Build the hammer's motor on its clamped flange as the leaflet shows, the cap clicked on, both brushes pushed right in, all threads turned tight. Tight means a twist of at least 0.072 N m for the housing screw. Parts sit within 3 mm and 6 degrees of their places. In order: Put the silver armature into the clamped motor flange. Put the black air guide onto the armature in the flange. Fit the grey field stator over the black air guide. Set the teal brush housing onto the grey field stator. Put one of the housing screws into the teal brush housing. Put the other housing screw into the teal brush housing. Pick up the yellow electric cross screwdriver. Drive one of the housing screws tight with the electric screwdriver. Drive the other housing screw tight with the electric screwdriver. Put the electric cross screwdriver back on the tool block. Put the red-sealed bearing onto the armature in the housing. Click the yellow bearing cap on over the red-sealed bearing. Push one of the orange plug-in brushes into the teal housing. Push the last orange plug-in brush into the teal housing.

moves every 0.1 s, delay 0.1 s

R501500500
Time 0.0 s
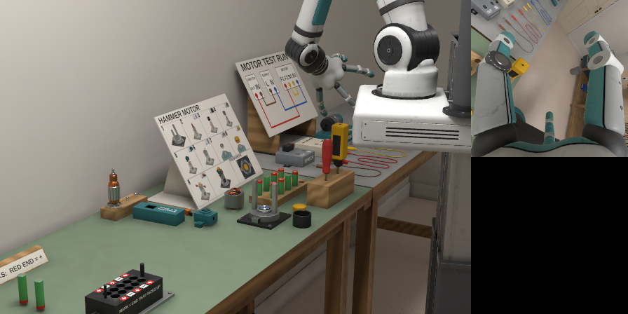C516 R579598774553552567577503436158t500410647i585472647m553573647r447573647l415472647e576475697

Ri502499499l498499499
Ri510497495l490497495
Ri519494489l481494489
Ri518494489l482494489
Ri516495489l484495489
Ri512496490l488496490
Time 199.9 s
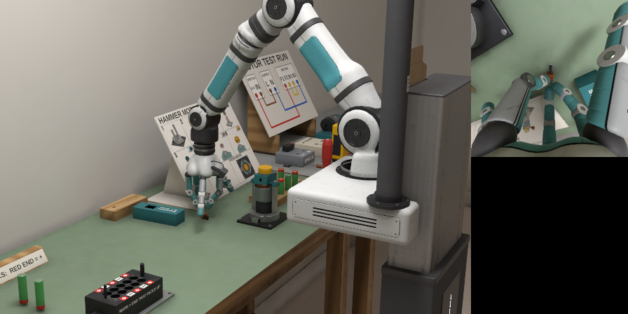C516 R480674741499600501407498537008t500488647i613463629m507510647r493510647l388464629e535534701

R501498500503527508500t500491500m505508500r495507500
R501500501502529508500t500494500
R501500501501530507500m502503500
R501499500499530507500
R501499500498529506500
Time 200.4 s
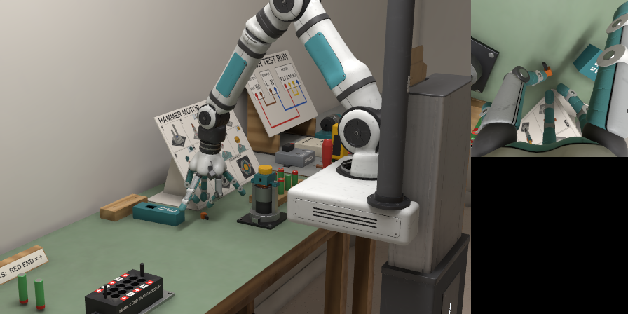C516 R480673742488599509437485576027t500478647i613463629m513517646r487517646l388464629e538531698

R502499500498529506500
R501499500497529506500
R501499500497530506500
R501498501497530506500
R501498500496529506500
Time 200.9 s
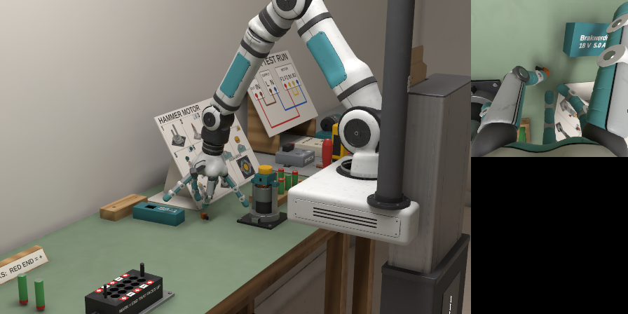C516 R480673742483598513488485598028t500478647i613463629m513518646r487517646l388464629e540530697

R501498500496529506500
R502499500496529507500
R502499500496529507500
R502499500495529507500
R501499500495528507500
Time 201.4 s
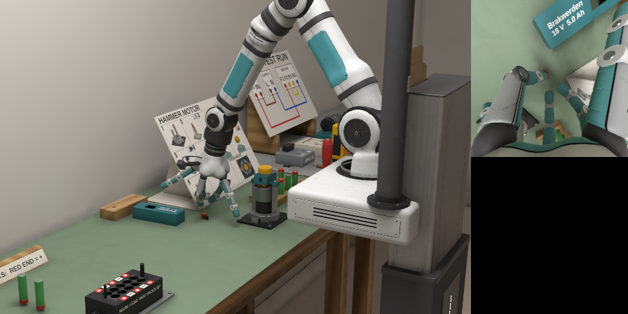C516 R480672742480597516542494590028t500478647i613463629m513518646r487517646l388464629e541529697

R501499500495526506500
R501499500496520505500
R501498500498514504500
R501499500499508502500
R501499500
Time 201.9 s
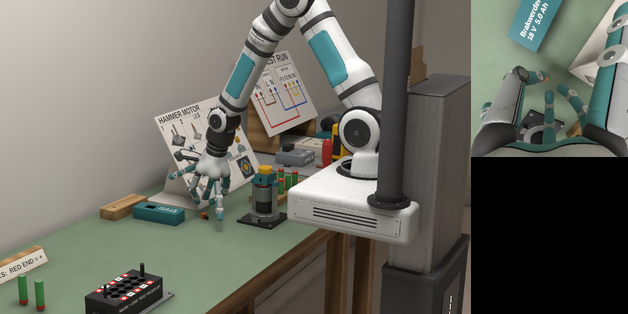C516 R480672742477596517576507565028t500478647i613463629m513518646r487517646l388464629e541528696

hold
hold
R500503501496500496500
R499507502491500490500
R497512503486500484500
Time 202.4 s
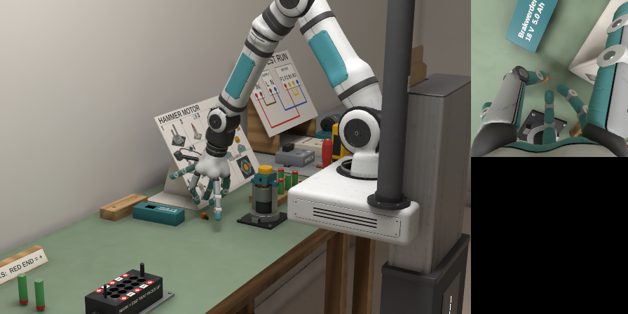C516 R480673742479596516577507563028t500478647i613463629m513518646r487517646l388464629e541529697

R496515503484500482500
R498519502488500487500
R500520501494500493500
R502512500
R501503500499500500500
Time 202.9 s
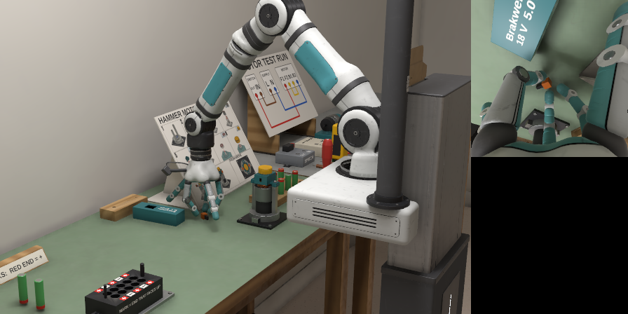C516 R479682743503600495578501562028t500478647i613463629m513518646r487517646l388464629e530541706

hold
hold
Rt500502500m499499500r501499500
Rt500505500m497496500r503496500
Rt500505500
